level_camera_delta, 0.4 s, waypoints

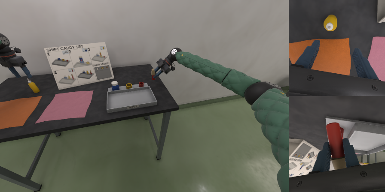R 72 420 755, -70 70 -14, 44 27 -85, 25. L -773 364 642, 0 100 0, 100 0 -4, 66. Base. Camera 513, 0 64 77, 100 0 0

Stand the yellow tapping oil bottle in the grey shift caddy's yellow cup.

R496494504478523513495 L478500529501500501500 B500500500
